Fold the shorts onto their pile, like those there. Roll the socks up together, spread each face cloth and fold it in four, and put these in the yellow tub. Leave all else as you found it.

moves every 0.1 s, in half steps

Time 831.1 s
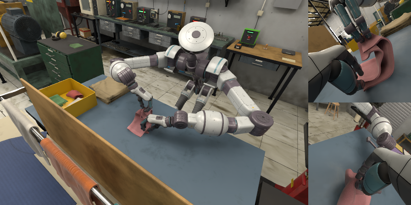C537 R494671458500600500593500463002t522548652i529571654m505570653e430645565 L498694435457590509588544482012t522457653i530424654m506426654e657654415

L494510509i500500501
L496506504
L497502503
hold
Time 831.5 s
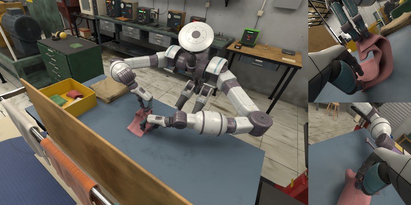C537 R494671458500600500593500463002t522548652i529571654m505570653e430646565 L497695436457590509588544482013t521459653i530425655m506426655e656655415

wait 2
L500502500
L497506500
L496510501
L496512501
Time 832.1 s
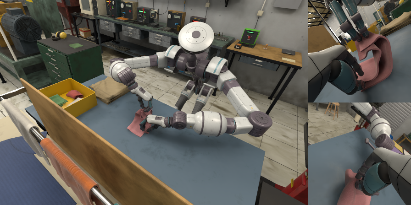C537 R494671458500600500593500463002t522548652i529571654m505570653e430646565 L497696436457590509588544482013t522459653i530425655m506426655e655656415

L496512501
L496512501
L496510501t500501500
L497510500
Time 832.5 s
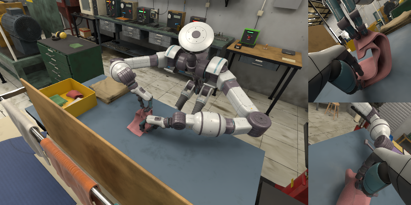C537 R494671458500600500593500463002t522548652i529571654m505570653e430646565 L496697436457590509588544482011t522456653i530425655m506426655e655656415

R500504500 L497510494t499504501
R500506503 L497508489t499505501
R500510503 L493508482t499506501
R500512506 L491508477t499507501
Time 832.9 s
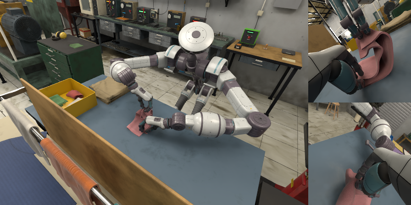C537 R494672459500600500593500463002t522548652i529571654m505570653e430646565 L495697434457590509588544482010t522455652i530425655m506426655e654657415

R500516506 L490508473t498508501
R500516506 L491508469t498508502
R501514504 L490508470t498509502
R500514503 L490508470t497509502e490502499
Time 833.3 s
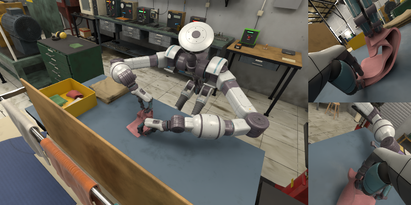C537 R494675460500600500593500464002t522548652i529571654m505570653e429648567 L493697429457590509588544482011t523456652i530425655m506426655e652658415

R500516503 L490508470t497509502e490502499
R499516504 L490508470t497510502e490504499
R499516504 L491508472e490508499
R499514501 L491510472t497509502e492510500
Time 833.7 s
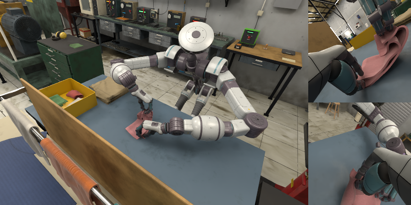C537 R494678461500600500593500463002t522548652i529571654m505570653e429649568 L491697424457590509588544482012t522458653i530425655m506426655e650658415

R499514501 L491510472t497509502e489510500
R499514501 L488510472e489508500
R499516501 L490510473t497509502
R499514501 L490512473
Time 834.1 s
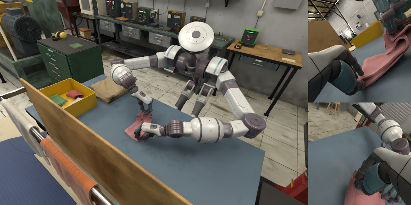C537 R494681461500600500593500463002t522548652i529571654m505570653e429650569 L489697419457590509588544482014t522459653i530425655m506426655e648659414

R500514500 L490512473t496509502
R500514500 L490512473
R499514501 L491512475
R499514501 L491514475t496508502
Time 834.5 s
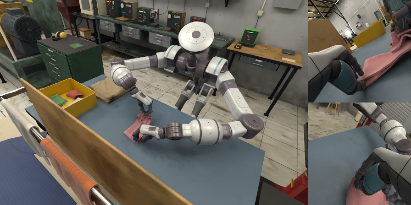C537 R494683462500600500593500463002t522548652i529571654m505570653e429652570 L488696415457590509588544482014t522459654i530425655m506426655e645661414

R499514501e499500504 L491514475
R499514501e499498504 L491514475
R497512500 L493514476t495509501
R499510499 L493512479t495510501
